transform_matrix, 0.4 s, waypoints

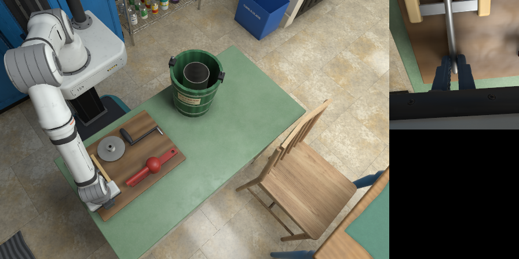R 576 -233 33, 1 0 -100, 9 100 0, 10. Base. Camera 863 -170 1054, -25 34 -91, 70 71 7
matrix: -0.996 0.092 0.009 0.576 0.092 0.996 0.001 -0.233 -0.009 0.002 -1.000 0.033; gripper: 0.010
base: 0.000 0.000 0.000

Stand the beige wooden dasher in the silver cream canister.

matrix: -0.996 0.093 0.008 0.528 0.093 0.996 -0.006 -0.229 -0.008 -0.005 -1.000 0.175; gripper: 0.007
